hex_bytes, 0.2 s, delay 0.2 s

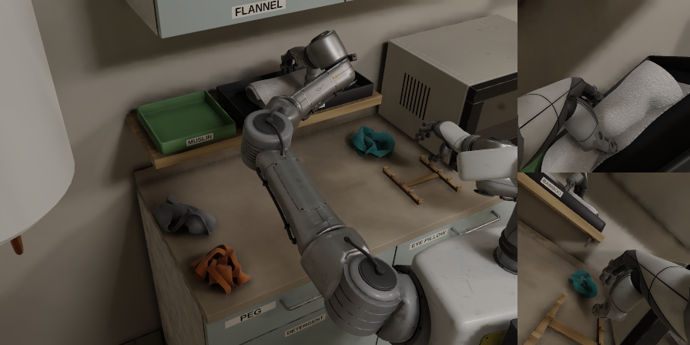R 472 866 1249, -27 81 52, -37 -58 73, 50, tips 13 18 134, 25 84 135, 7 84 135, -12 84 131. L 109 711 1365, -15 96 24, 34 28 -90, 79, tips 11 -3 134, 25 -98 136, 7 -98 136, -12 -99 131. Base. Camera 996, 0 61 80, 100 1 0

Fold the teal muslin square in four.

8008008008008008008558008008008008008008008008008008008007FE7FE7C98438017FB0007FD82E7EA8017CF7F48017CC7F47FF7CA7F4800800800
